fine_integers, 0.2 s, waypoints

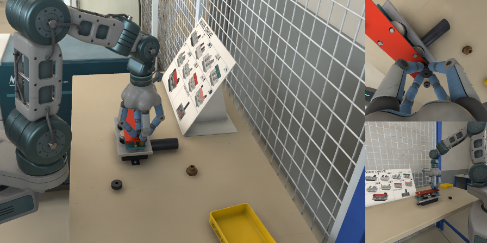R 468 -57 112, 0 0 -100, -24 -97 0, 23, tips 0 -20 157, 21 0 157, 0 22 157, -21 0 157. Base. Camera 23 -908 773, 48 69 -54, 84 -54 6
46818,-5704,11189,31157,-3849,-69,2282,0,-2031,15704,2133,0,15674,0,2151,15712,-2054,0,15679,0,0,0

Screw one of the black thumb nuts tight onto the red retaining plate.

46954,-5747,11281,29359,-11148,-75,837,0,-193,14767,-460,0,14192,0,-516,14144,462,0,14265,-4,-1,-2
